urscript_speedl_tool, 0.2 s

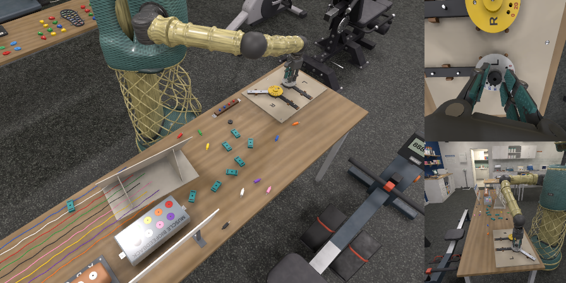R 478 1169 1395, 0 100 0, -39 0 92, 33. Base. Camera 1232, 0 79 61, 100 0 0

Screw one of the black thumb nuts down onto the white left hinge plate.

speedl(in_tool([0.004, -0.005, -0.003, -0.01, 0.00, -0.78]), a=5)
rq_move(208)
set_base([0.000, 0.000, 0.00])
